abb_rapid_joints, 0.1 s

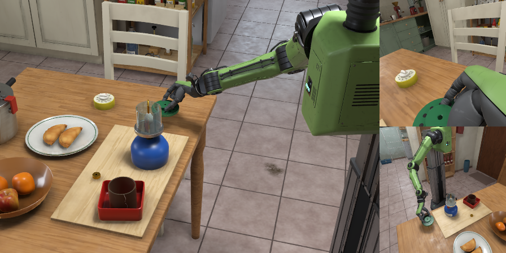R joints -14 52 67 -19 127, 431 -626 88, 69 10 -72, 14 -99 0, 26, tips 15 18 124, 15 74 125, 6 44 63, -10 43 56. Torso joints 789. Base. Camera 483 984 1086, -7 -82 -56, -100 8 1
MoveAbsJ [-13.6,51.5,67.4,-18.9,126.8], vmax, fine, tool0;
g_MoveTo 26.0;
Set_thumb [15.0,18.3,124.2];
Set_index [15.2,74.3,125.1];
Set_middle [6.2,44.3,62.8];
Set_ring [-10.0,42.8,55.9];
Set_torso [788.5];
Set_base [0.0,0.0,0.0];

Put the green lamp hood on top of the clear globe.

MoveAbsJ [-17.3,55.7,83.8,-36.7,133.8], vmax, fine, tool0;
g_MoveTo 10.9;
Set_thumb [16.0,35.0,121.1];
Set_index [16.5,58.2,121.9];
Set_ring [-10.0,43.3,56.0];
Set_base [0.2,0.0,0.0];
